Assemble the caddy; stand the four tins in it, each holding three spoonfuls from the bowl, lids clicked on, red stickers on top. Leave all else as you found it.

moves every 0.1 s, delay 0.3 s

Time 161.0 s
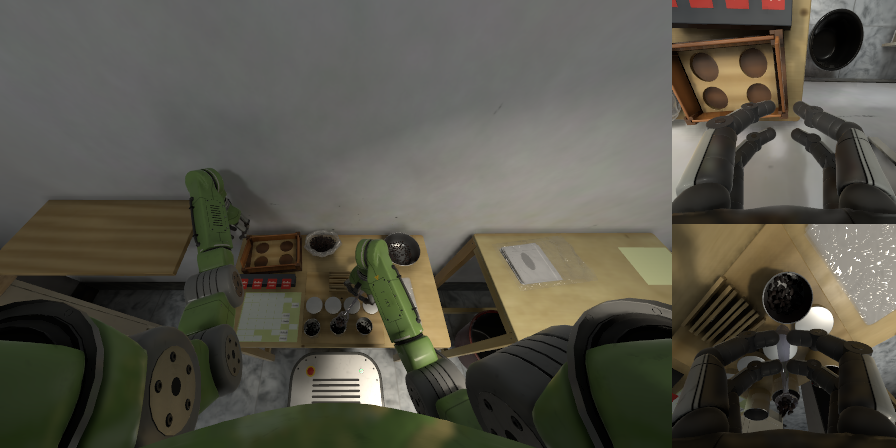C555 R523695312497600492578497438006t518488631i518511631m482510631r482490631e550636245 L410676362500600500400500501019t518517646i518483646m482483647r482517646e435623290 E500555

R498489497512500490500
R497484494517500486500
R495482492520500485500
R494480490521500484500
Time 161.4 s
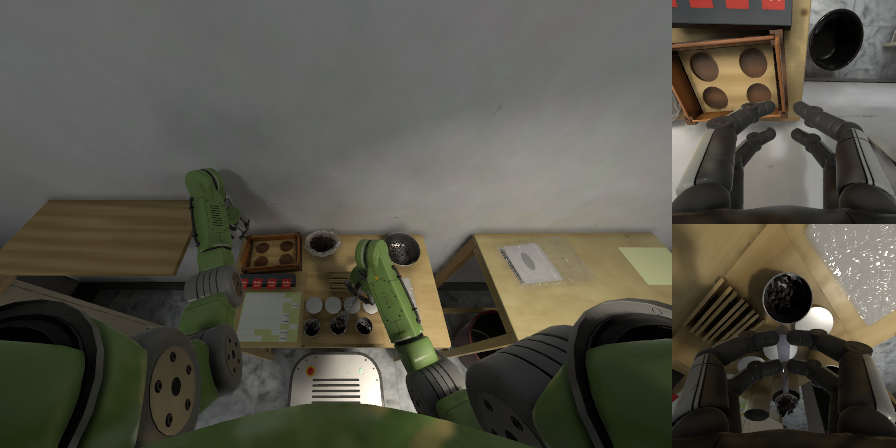C555 R523694312501600497578498438006t518488631i518511631m482510631r482490631e552635241 L410676362500600500400500501019t518517646i518483646m482483647r482517646e435623289 E500555

R492479488521500484500
R490479487521500484500
R489480485521500483500
R488482483521500483500
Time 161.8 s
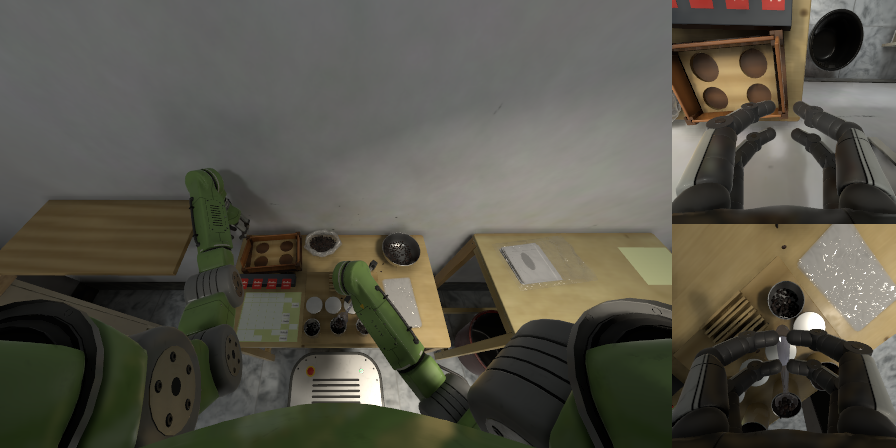C555 R521685310523594526578498437006t518488631i518511631m482510631r482490631e558634236 L410676362500600500400500501019t518517646i518483646m482483647r482517646e435623290 E500555

R487484481520500483500
R488487483517500486500
R491489487513500490500
R498486495
